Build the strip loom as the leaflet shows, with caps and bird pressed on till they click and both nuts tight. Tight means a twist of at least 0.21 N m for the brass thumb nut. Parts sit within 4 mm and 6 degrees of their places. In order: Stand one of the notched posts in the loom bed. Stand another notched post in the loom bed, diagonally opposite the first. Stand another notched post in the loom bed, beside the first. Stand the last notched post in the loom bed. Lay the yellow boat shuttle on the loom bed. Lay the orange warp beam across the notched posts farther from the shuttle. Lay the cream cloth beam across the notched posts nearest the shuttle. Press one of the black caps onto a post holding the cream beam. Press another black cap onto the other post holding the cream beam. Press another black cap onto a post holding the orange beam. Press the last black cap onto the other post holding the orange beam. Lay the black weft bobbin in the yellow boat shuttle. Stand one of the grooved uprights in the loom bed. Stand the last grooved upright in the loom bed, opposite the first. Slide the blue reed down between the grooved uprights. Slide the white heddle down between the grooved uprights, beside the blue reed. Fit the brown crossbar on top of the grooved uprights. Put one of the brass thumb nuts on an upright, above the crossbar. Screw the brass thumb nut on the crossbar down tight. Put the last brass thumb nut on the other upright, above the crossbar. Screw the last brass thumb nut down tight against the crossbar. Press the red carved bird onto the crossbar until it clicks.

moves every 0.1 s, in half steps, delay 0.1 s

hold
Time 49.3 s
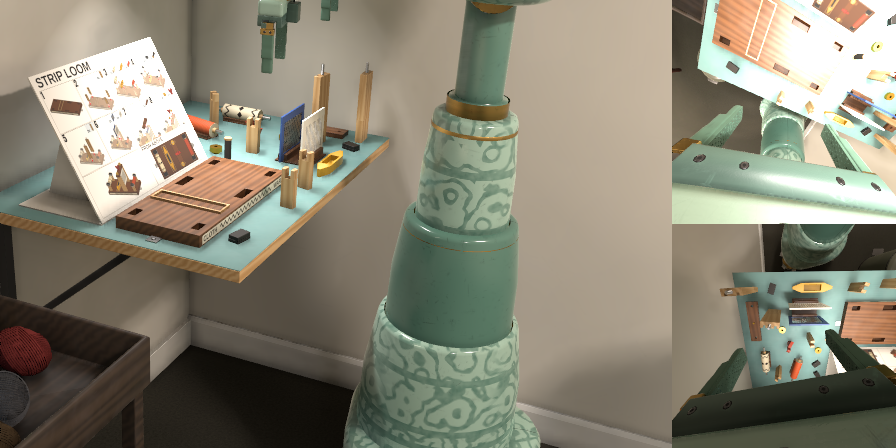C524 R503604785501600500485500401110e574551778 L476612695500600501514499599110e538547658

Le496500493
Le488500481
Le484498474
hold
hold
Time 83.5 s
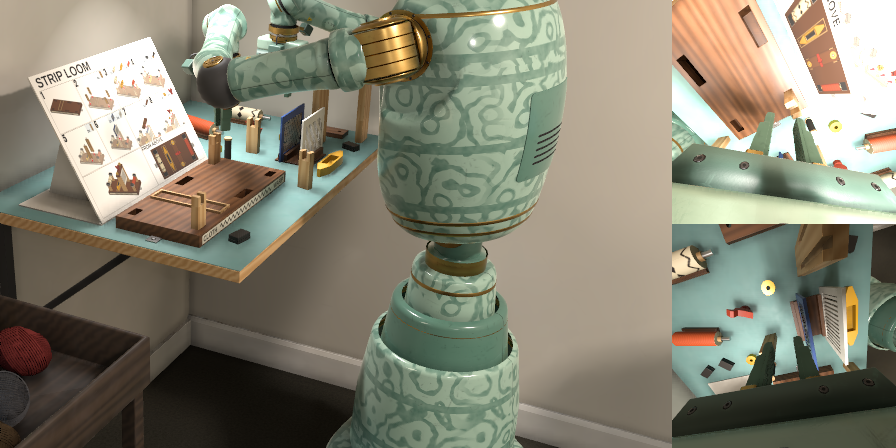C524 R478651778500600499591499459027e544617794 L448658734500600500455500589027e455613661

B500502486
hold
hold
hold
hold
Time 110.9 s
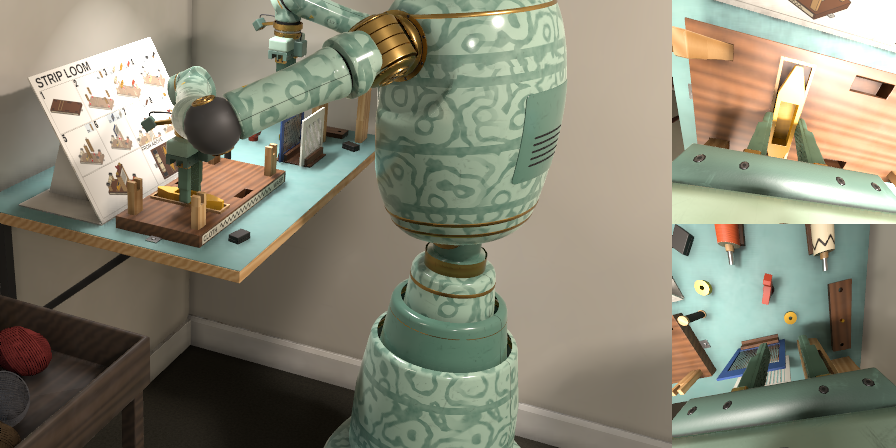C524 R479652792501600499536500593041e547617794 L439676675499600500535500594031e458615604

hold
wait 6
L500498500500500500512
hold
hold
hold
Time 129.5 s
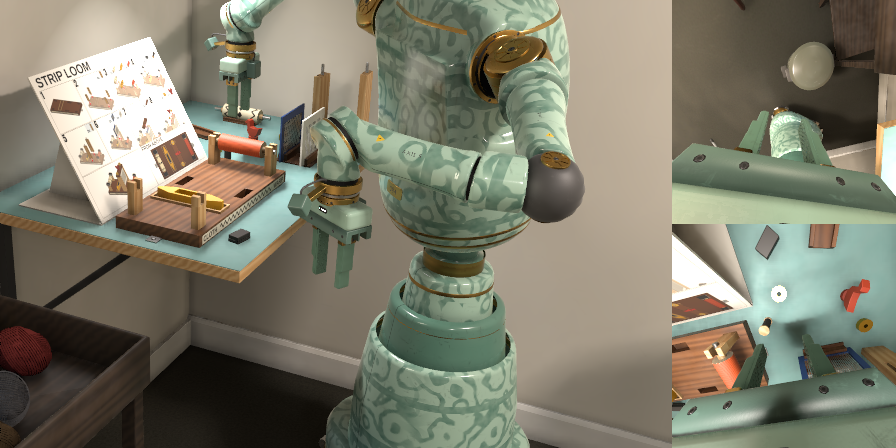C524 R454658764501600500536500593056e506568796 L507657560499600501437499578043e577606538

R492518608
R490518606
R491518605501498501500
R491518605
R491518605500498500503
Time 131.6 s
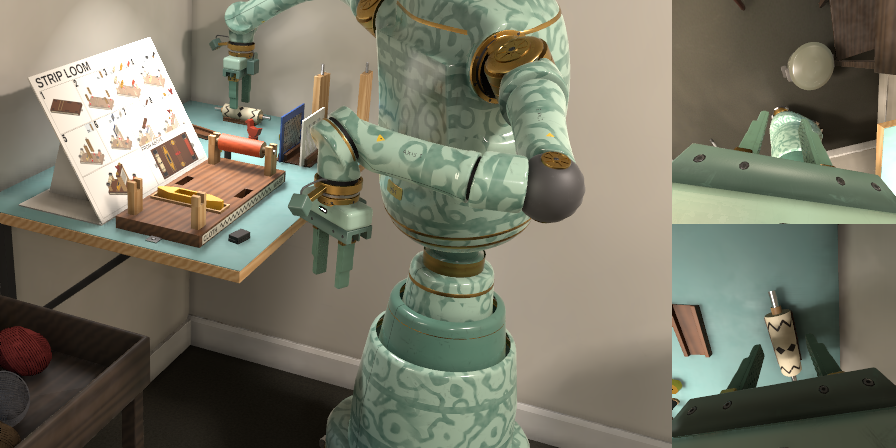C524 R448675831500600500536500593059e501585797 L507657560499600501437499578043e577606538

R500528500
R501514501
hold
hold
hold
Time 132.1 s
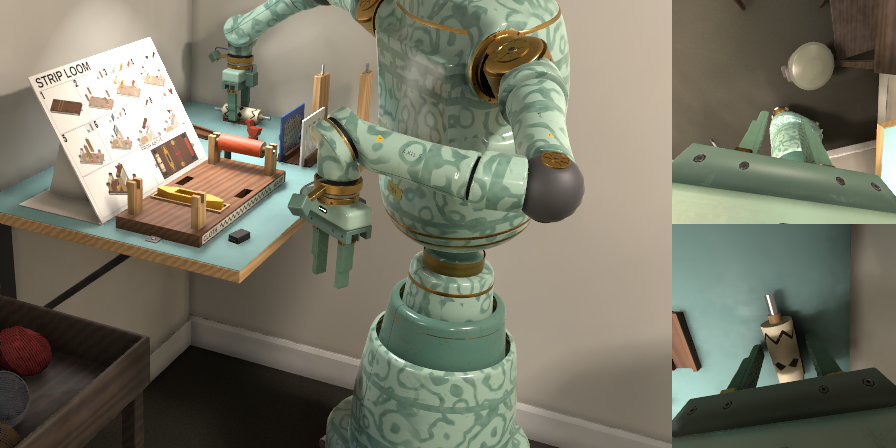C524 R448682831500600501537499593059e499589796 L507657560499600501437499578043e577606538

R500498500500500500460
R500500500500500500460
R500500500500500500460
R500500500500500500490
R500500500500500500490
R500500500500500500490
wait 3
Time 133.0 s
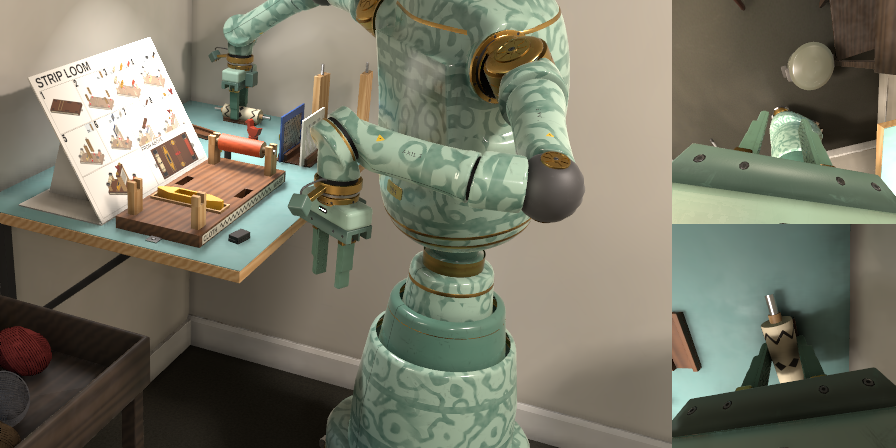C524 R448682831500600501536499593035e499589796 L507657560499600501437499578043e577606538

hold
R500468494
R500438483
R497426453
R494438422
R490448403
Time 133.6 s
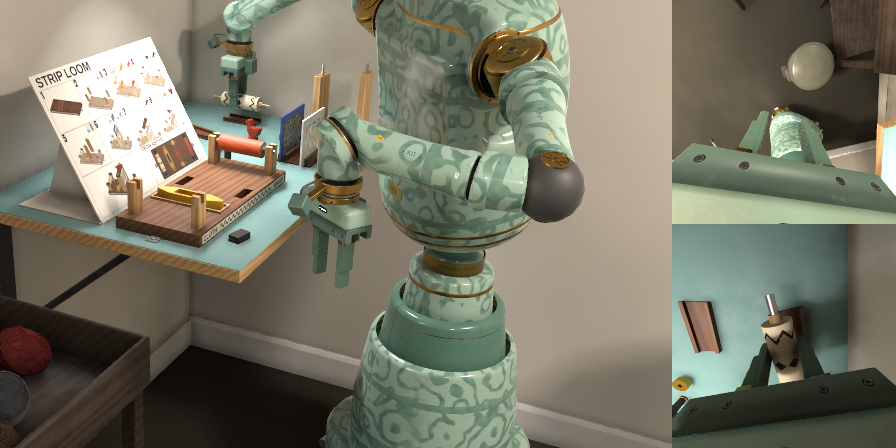C524 R447671825500600501537499593035e503581798 L507656560499600501437499578043e577606538

R490458394
R490462394
R490464391
R489464390
R489466390
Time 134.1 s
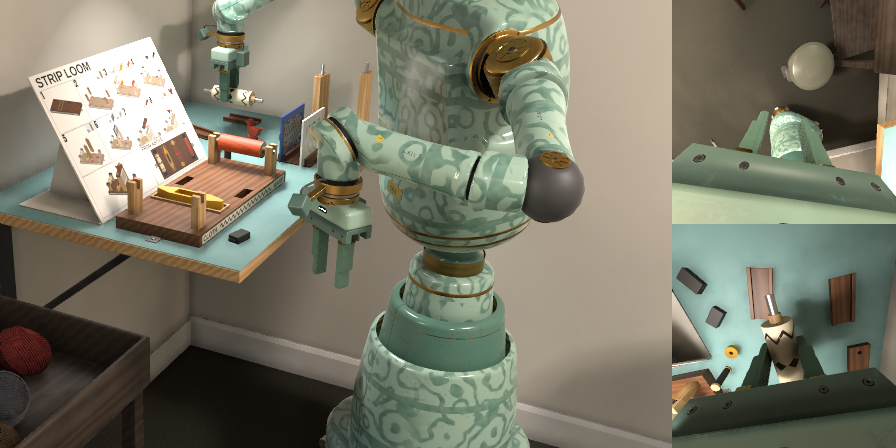C524 R444661797500600501537499593035e508572798 L507657560499600501437499578043e577606538

R490466391500500500500
R490466391
R490466394
R489466393e470536497
R489468393
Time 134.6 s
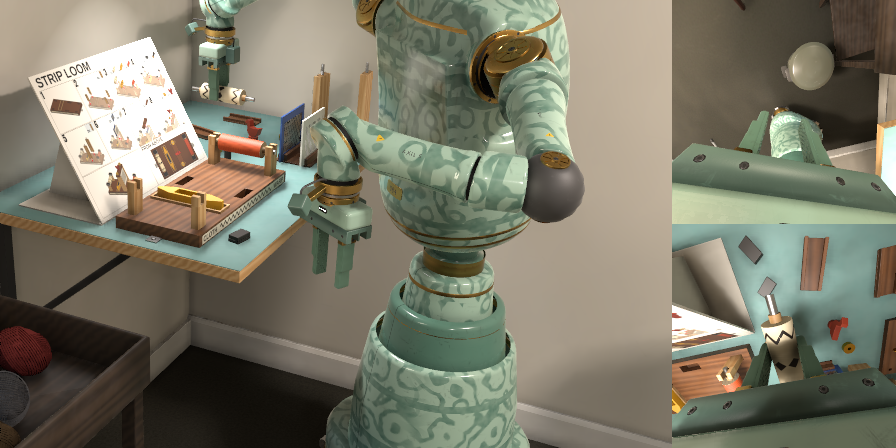C524 R441652769500600502536499593035e504572797 L507657560499600501437499578043e577606538

R487474391499500501500
R487488391
R487500389
R487508389
R487508386
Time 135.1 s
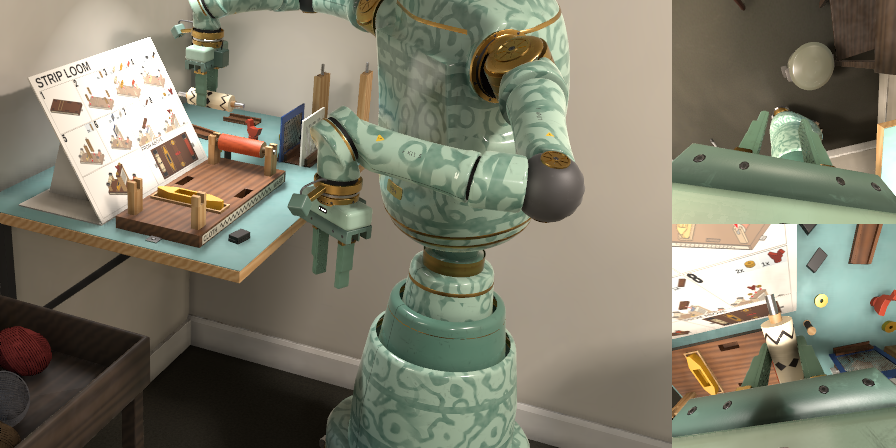C524 R437649740500600501536499593035e491592792 L507657560499600501437499578043e577606538

R487508389
R489508387
R489508387499500501500
R489508390
R489508390
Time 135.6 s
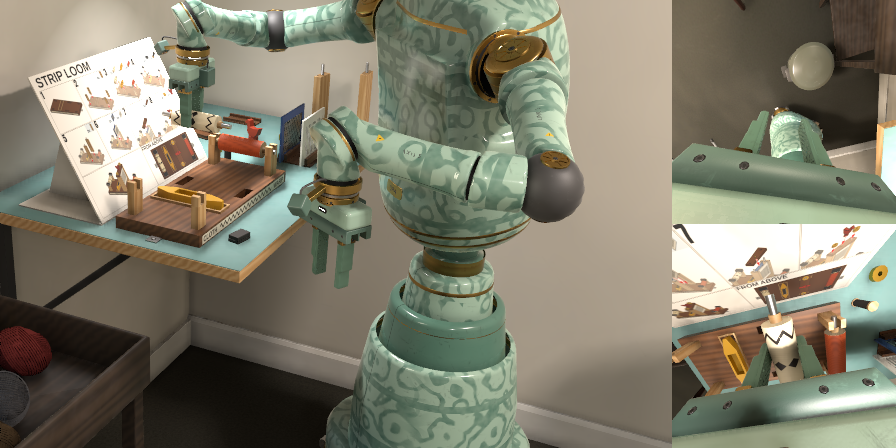C524 R434651710500600501536499593035e473612772 L507657560499600501437499578043e577606538

R490508389
R489510387
R489510390
R490508389
R489508390
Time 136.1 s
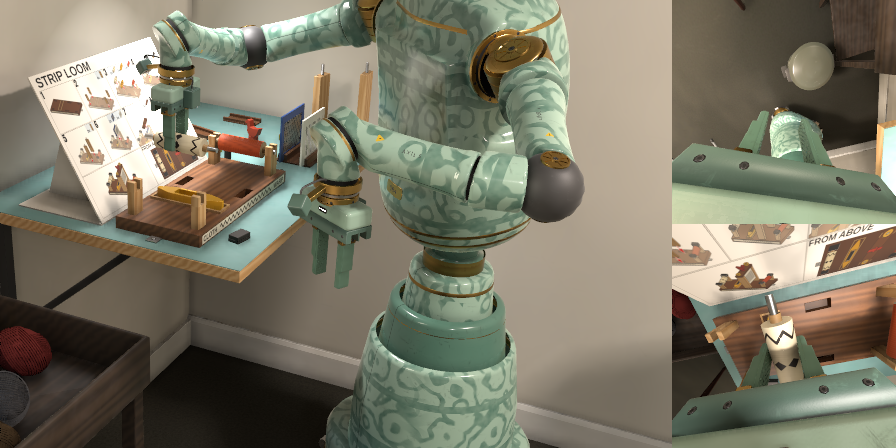C524 R430654681500600501536499593035e461616746 L507657560499600501437499578043e577606538

R489510390e493512391
R490516397e501514394
R494530425
R496542458
R498532484
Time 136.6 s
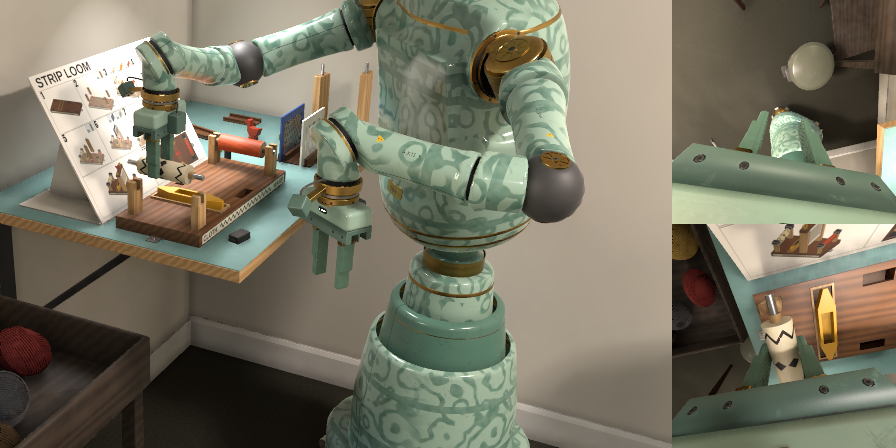C524 R427659656500600501536499593035e459619719 L507657560499600501437499578043e577606538

hold
hold
hold
R500500503
hold
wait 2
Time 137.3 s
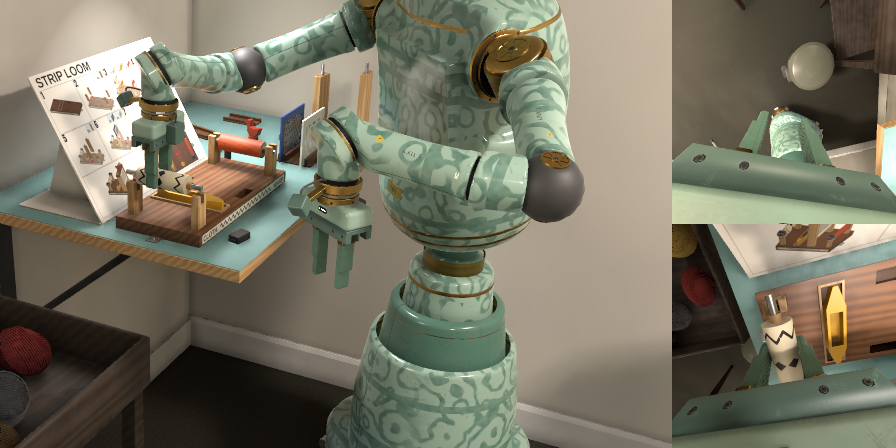C524 R427663655500600501536500593035e460621717 L507657560499600501437499578043e577606538

hold
R501500501501500501500
R506500500502502504500
R507500498502502507500
R504502501
R501506501502500504500
R500506500
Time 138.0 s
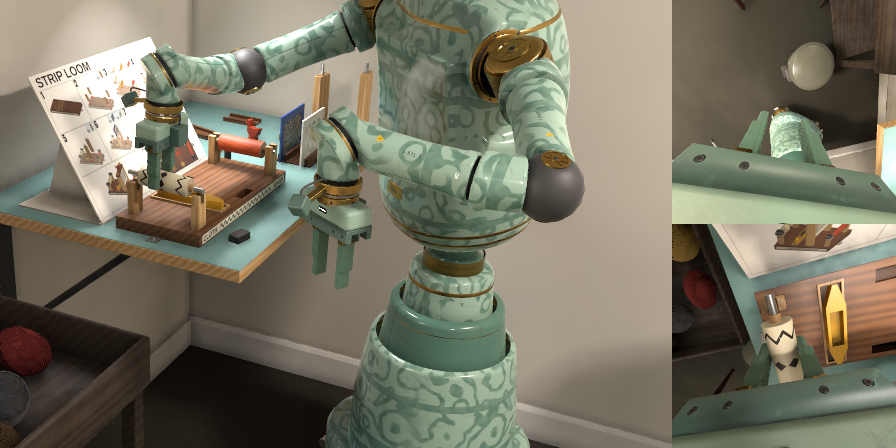C524 R428663655496600502537500593035e460622718 L507657560499600501437499578043e577606538

R503504500
R506502500
R506502500
R504504498500500497500
R501506499498500496500
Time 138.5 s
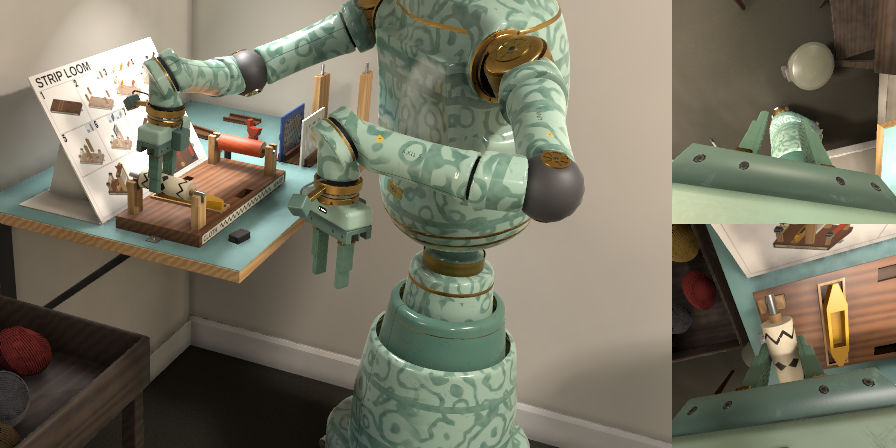C524 R429665655495600502537500593035e461623718 L507657560499600501437499578043e577606538

R500506500497500494500
R501506501497500494500
R501506501
R500506500500500497500
R500506500498500496500
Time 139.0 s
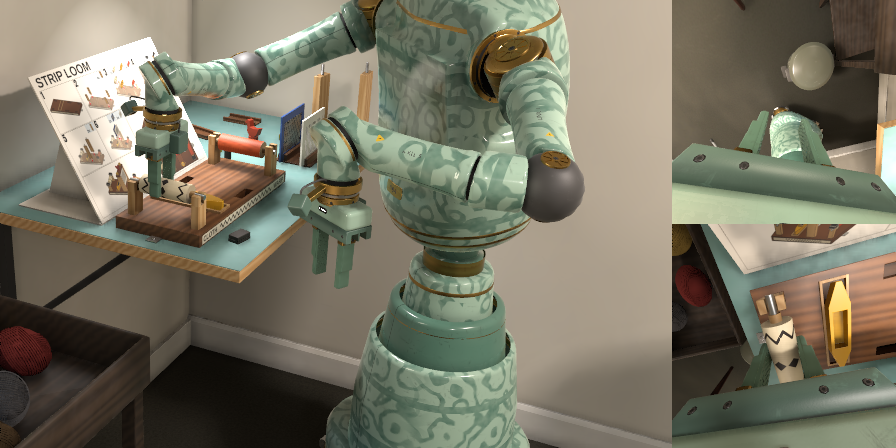C524 R429667655499600501537500593035e461624717 L507657560499600501437499578043e577606538

R500506500
R500506503
R501504501
R500504500
R500504500
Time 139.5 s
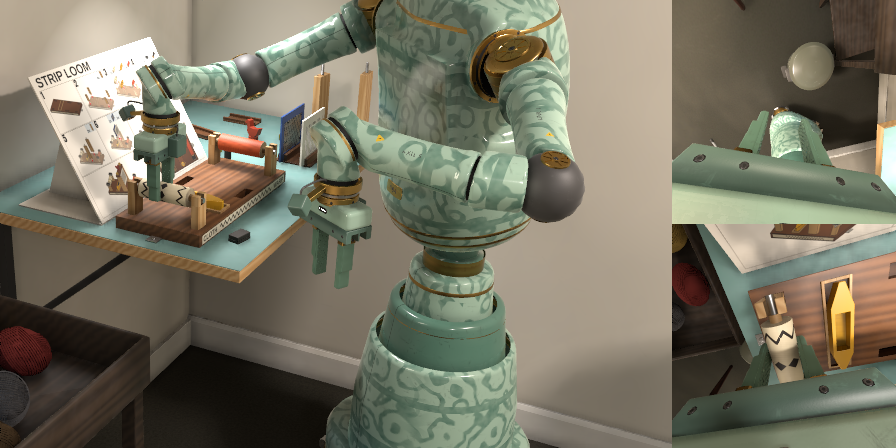C524 R428669655501600500537499593035e462625717 L507657560499600501437499578043e577606538

hold
hold
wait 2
R501502501500500500512
hold
hold
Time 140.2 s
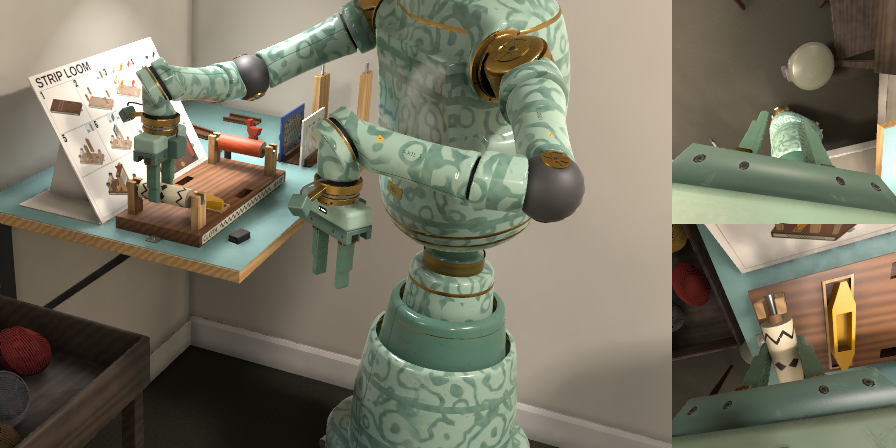C524 R428669655501600500537500593046e462625717 L507657560499600501437499578043e577606538

hold
hold
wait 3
R501496499
hold
hold
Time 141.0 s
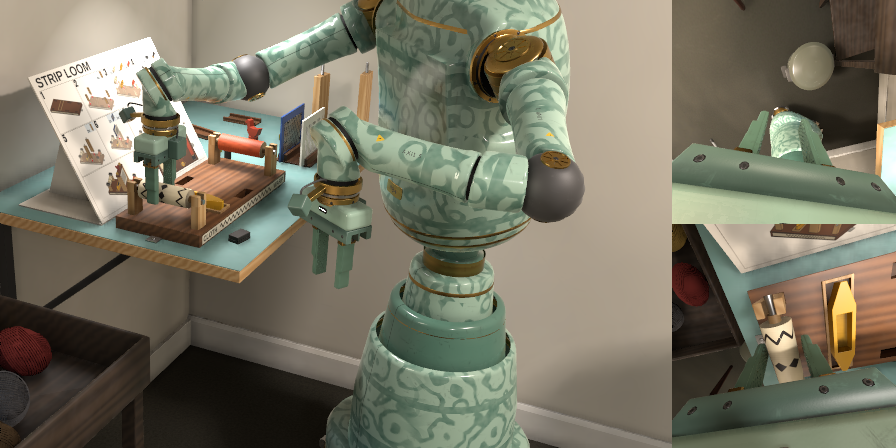C524 R428670655501600500537500593047e462625717 L507657560499600501437499578043e577606538

hold
R501468501
R503438506500502500500
R511424524499512501500
R522432546499526501500
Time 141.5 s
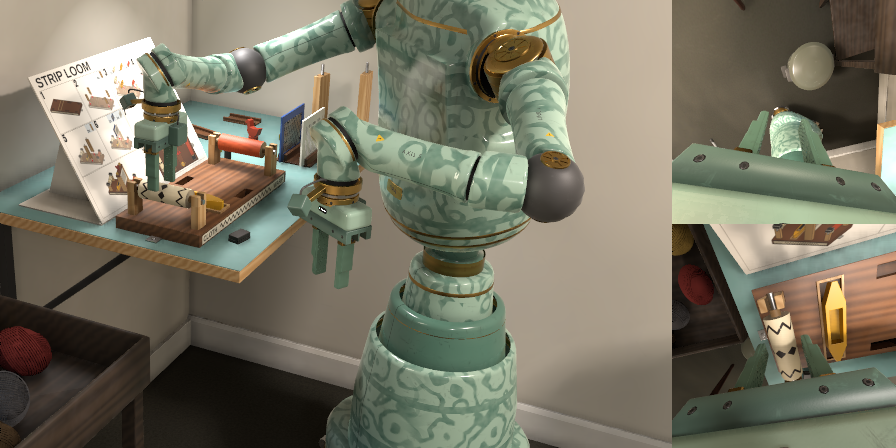C524 R429661655501600500538500592047e460622718 L507657560499600501437499578043e577606538

R533456573499542504500
R539480592499552504503
R540494604497558503500e513490617
R535498608494562503500
R530498608494562503503
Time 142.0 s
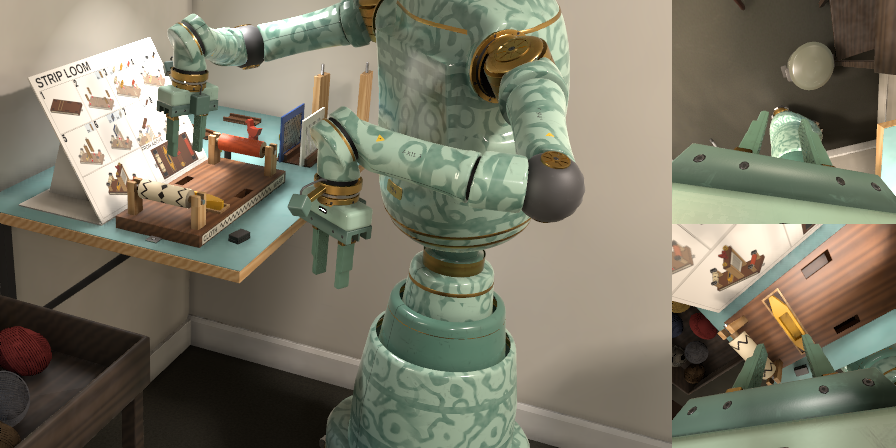C524 R437653676496600498573504569050e459615741 L507657560499600501437499578043e577606538

R526496610494562503505
R520496610493564502500
R514498610493564502503
R507498612493564502500
R503496610492564503500
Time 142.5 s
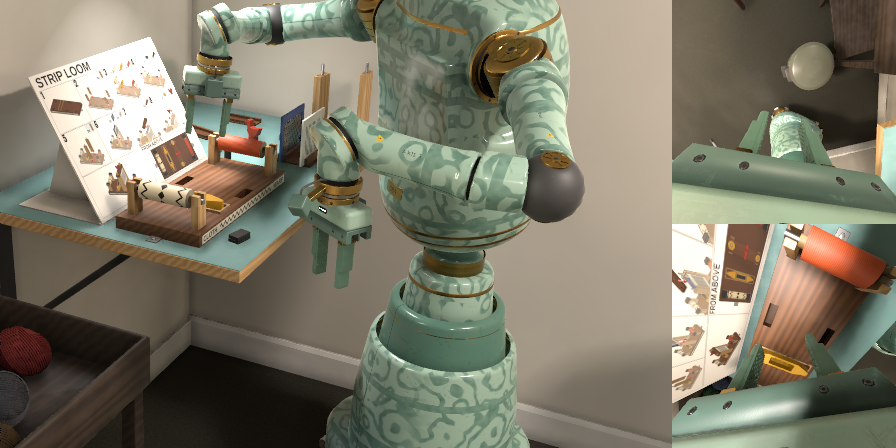C524 R443652704490599496598510518058e471608771 L507657560499600501437499578043e577606538

R496496612490564502500
R490496609490564502500
R483496608490564502500
R479496607489562503503
R472498605487560502500
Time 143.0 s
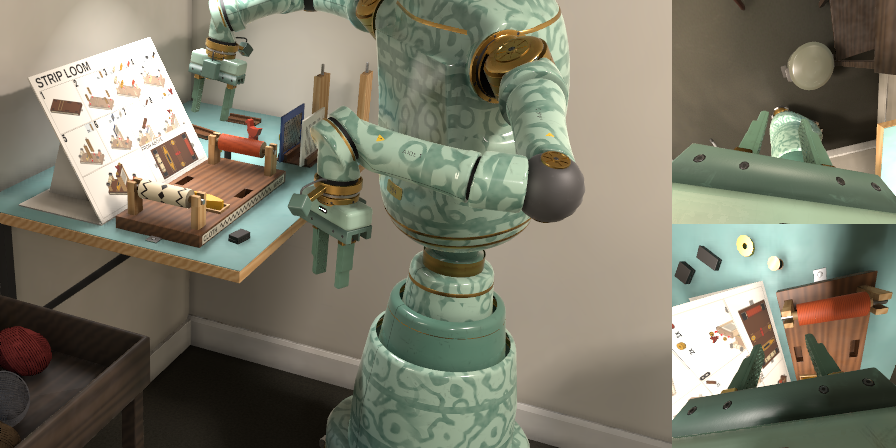C524 R440651733485599495591512460059e491591792 L507657560499600501437499578043e577606538

R466498606487560502500
R462500601487558502500
R457506597487558502500
R456524590487554502500
R458546582487548502500
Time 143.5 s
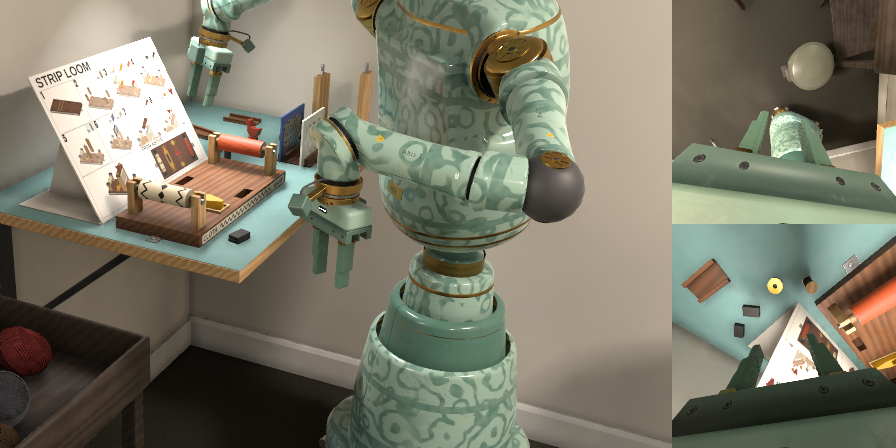C524 R430652760480598492557506418061e503578797 L507657560499600501437499578043e577606538

R465572563490536502500
R476588543494526500500
R485582524497516500500
R491564516499510501500
R496536507
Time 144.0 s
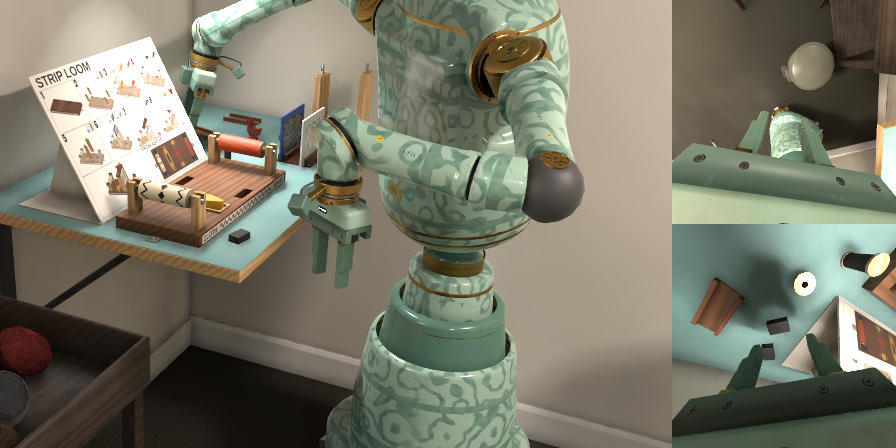C524 R423671774477597492533500406061e499584796 L507657560499600501437499578043e577606538

hold
R501500499500500500500
hold
hold
R496520499500498500500
R492540500500496503500
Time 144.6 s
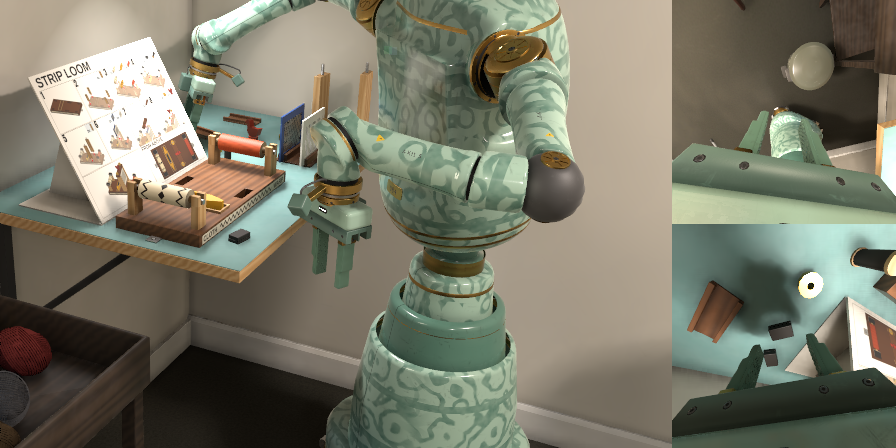C524 R423674774476597492532500405061e497586796 L507657560499600501437499578043e577606538

R493548502
R499540501
R500526500
R500516500
hold
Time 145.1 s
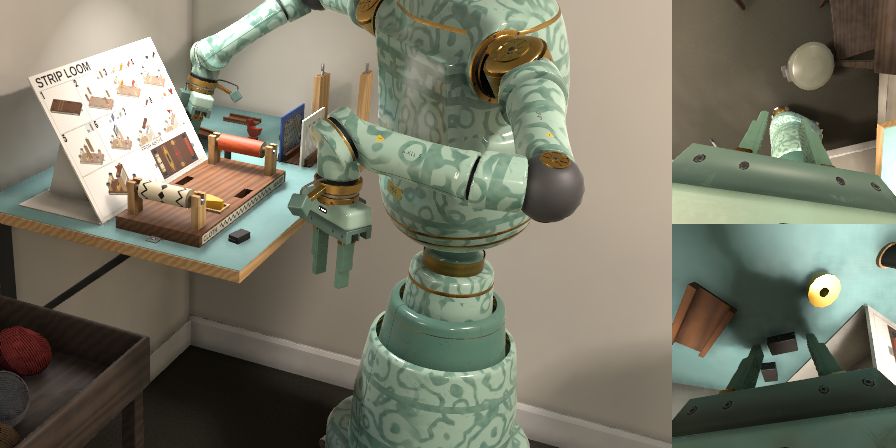C524 R422683774476597491533500406061e494591794 L507657560499600501437499578043e577606538

hold
hold
R501498499500500500460
R501500499500500500460
R500500500500500500460
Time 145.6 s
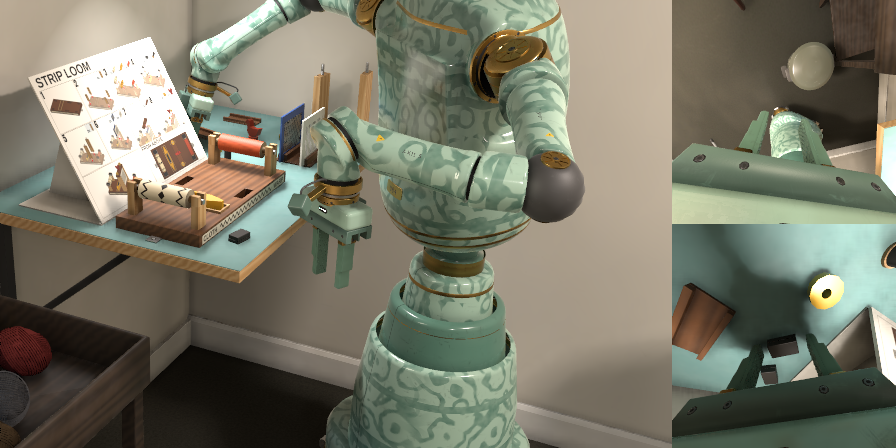C524 R422684774475597491533500406046e494592794 L507657560499600501437499578043e577606538

R501500501500500500490
R501500501500500500490
R500500500500500500490
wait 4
R503464497500498500500
R506426494501496499500
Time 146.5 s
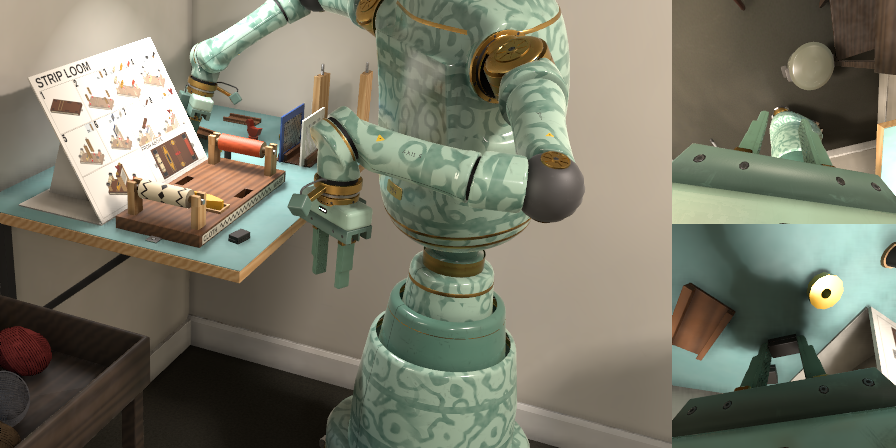C524 R422684774476597491533500406037e494592794 L507657560499600501437499578043e577606538

R508398488501492499500
R512392478503488497500
R515390470504484498500
R517390461506478497500e523476508
R525406441507466496500
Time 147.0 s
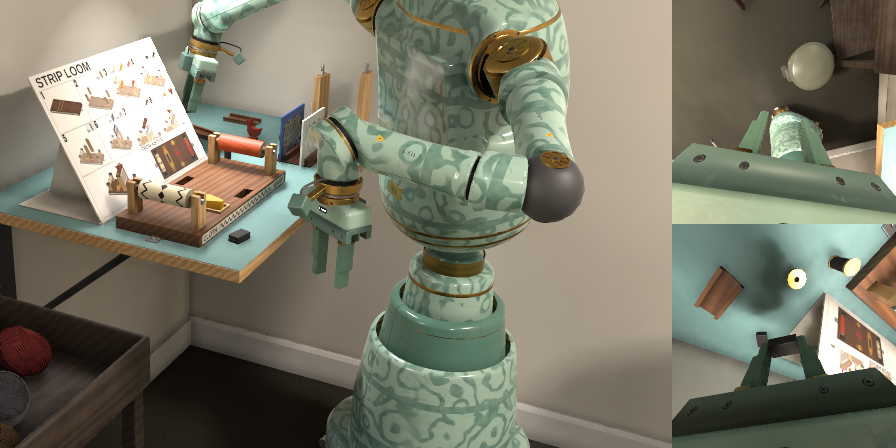C524 R424657769477597492543503410037e500581797 L507657560499600501437499578043e577606538

R532428423508454494500
R536458404510444493500
R534482392510436493500
R529498385508432491500
R525504383507430493500
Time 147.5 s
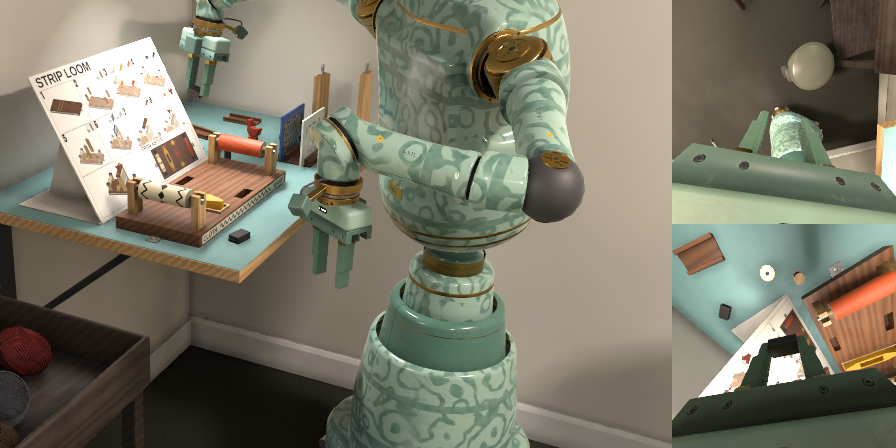C524 R432645745487599491580505440037e498583796 L507657560499600501437499578043e577606538

R518506385505432491500
R511506384504430493500
R501504383501430493500
R494504384501430493500
R489506387498430493500
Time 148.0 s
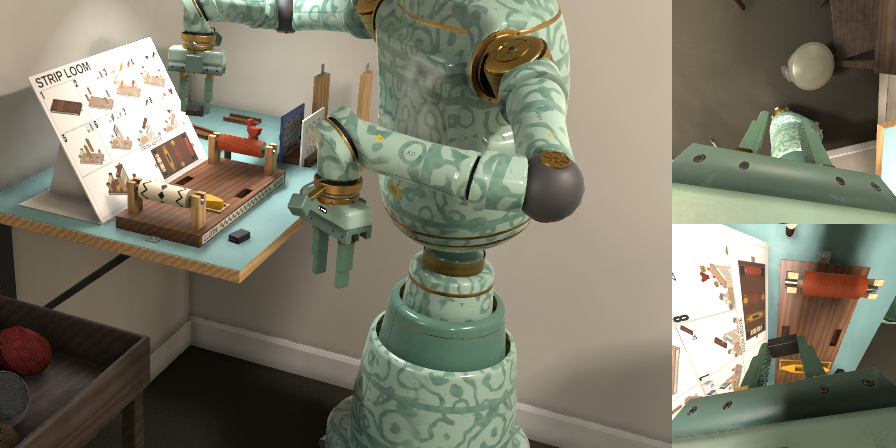C524 R435646715501600491600499499037e478603780 L507657560499600501437499578043e577606538

R481506386497430494500
R474504388496430493500
R467504389493432493500
R459506392491432495500
R453506395489434495500
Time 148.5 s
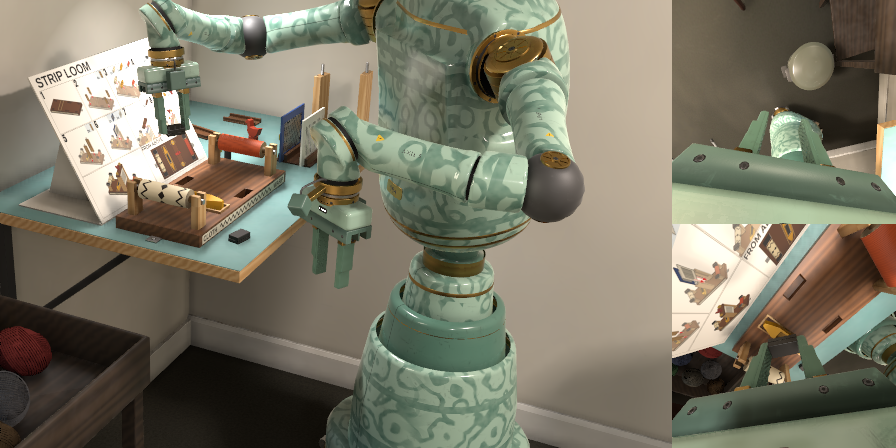C524 R428648685514599491580494559037e461612751 L507657560499600501437499578043e577606538

R448506398489438495500
R444508402487442496500
R454520423489454497500
R468532450493468499500
R482526478496484502500
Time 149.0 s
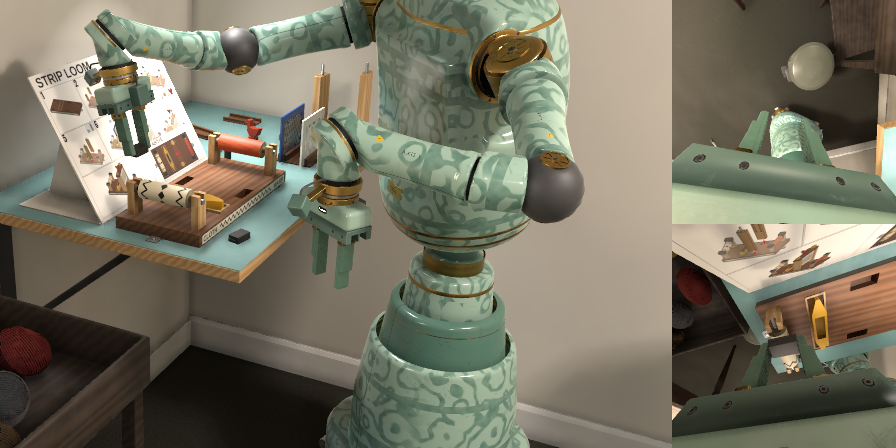C524 R416651661525596491540498591037e456611715 L507657560499600501437499578043e577606538

hold
hold
hold
hold
R500500500
R501504501499500504500
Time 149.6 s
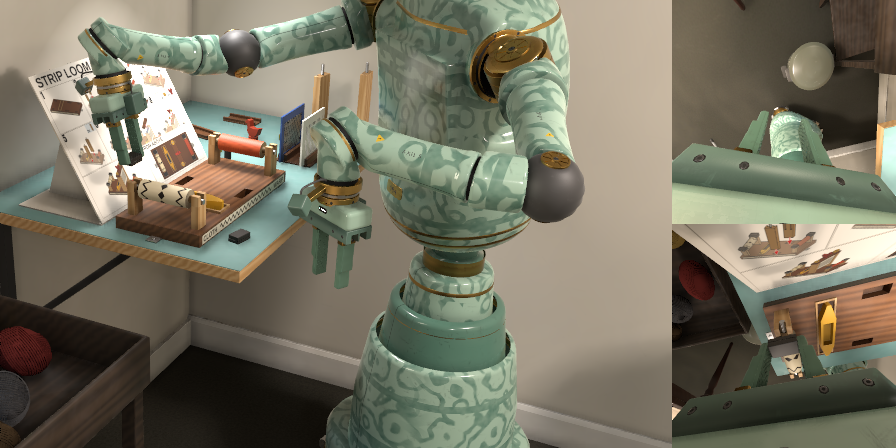C524 R414654660524597491537500593037e457611709 L507657560499600501437499578043e577606538

R504512501498500514500
R507520501496500524500
R510522501495500528500
R510520501495500526500
R510518501495500523500
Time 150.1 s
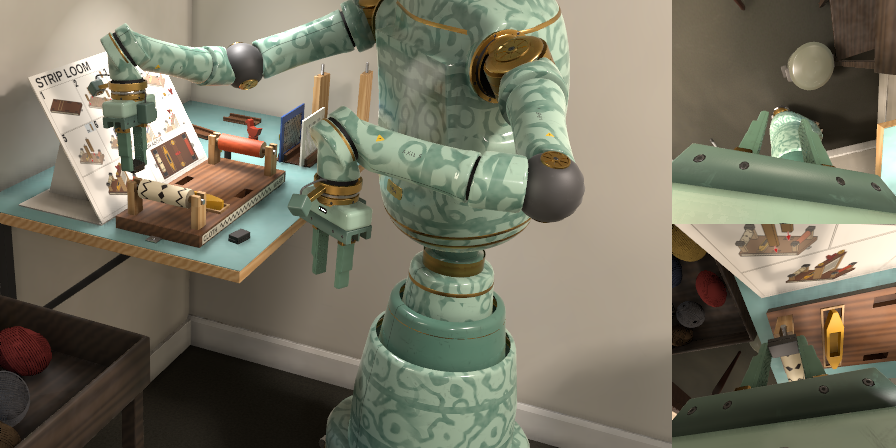C524 R415658660507599489536508593037e459619716 L507657560499600501437499578043e577606538

R506516500498500517500
R503514500
R500510500
R497506497
R494502497
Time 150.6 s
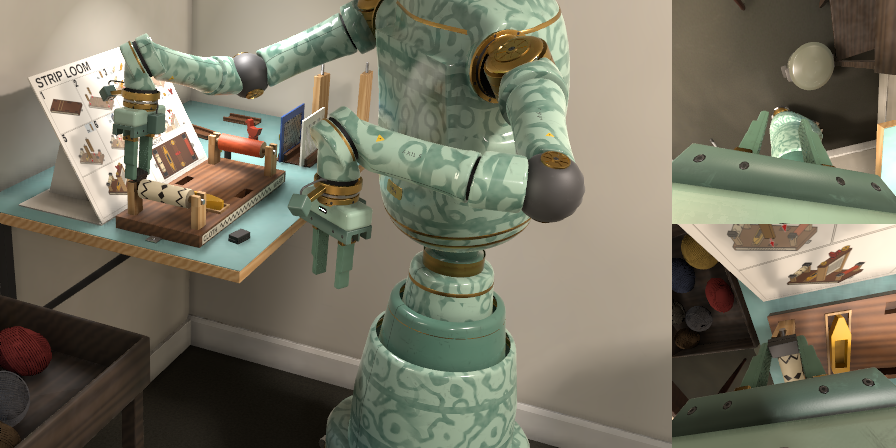C524 R416662660497599487535513593037e462625721 L507657560499600501437499578043e577606538

R493500496
R494502497500500494500
R497504500502500483500
R501506501504500476500
R501504501505500472500
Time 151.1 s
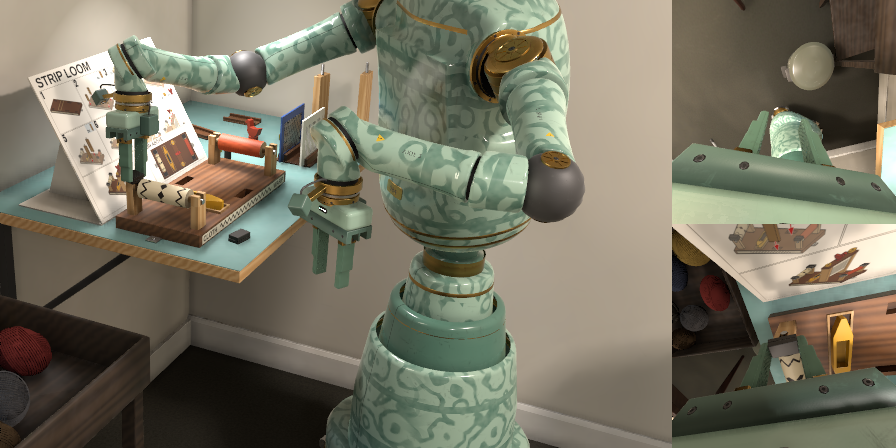C524 R415663659506599488536509593037e461623718 L507657560499600501437499578043e577606538

R503504503504500473500
R503504503502500477500
R504502501502500486500
hold
R501502501501500499500
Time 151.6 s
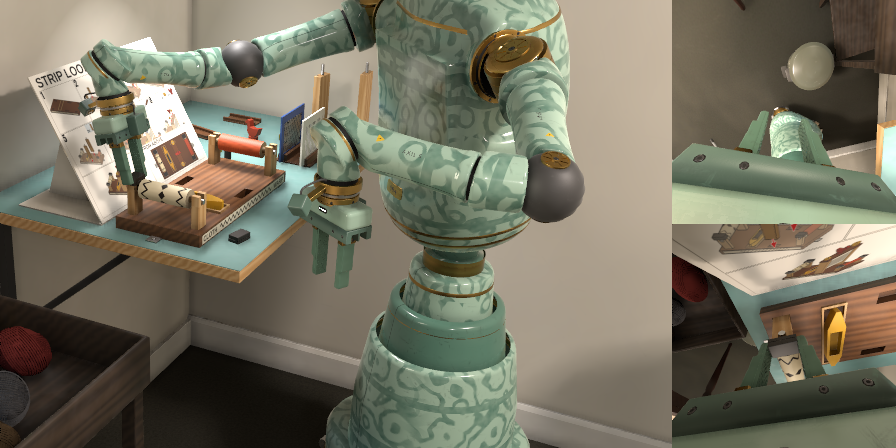C524 R416664659525596490536500593037e459616708 L507657560499600501437499578043e577606538

hold
hold
hold
R501506501
R500512500
R500516500
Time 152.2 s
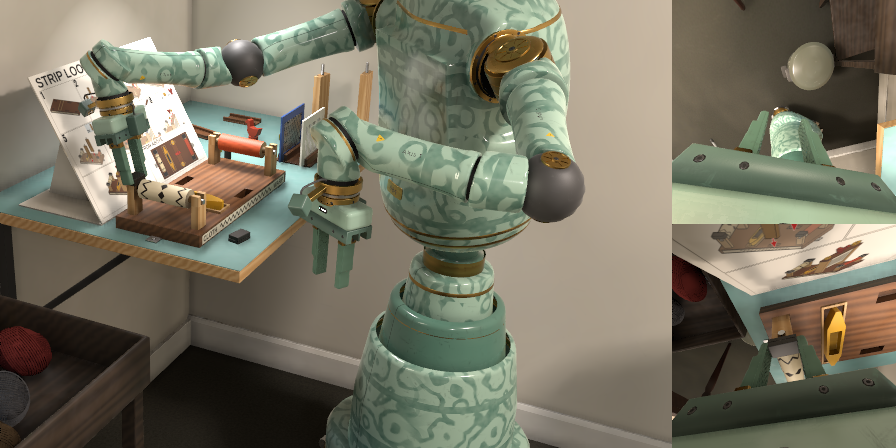C524 R416664659525596490536500593037e459615708 L507657560499600501437499578043e577606538

R500520503
hold
hold
R501510501
R501502501
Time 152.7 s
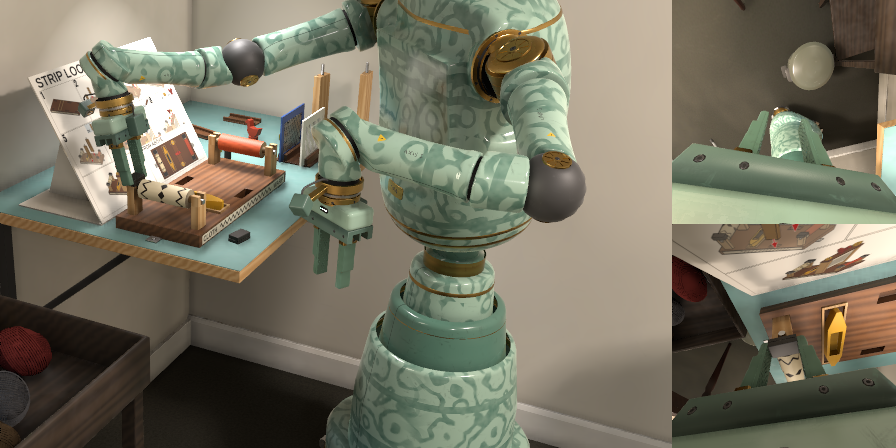C524 R416664659525596490536500593037e459615707 L507657560499600501437499578043e577606538

R501500501
hold
hold
R501500501500500500512
hold
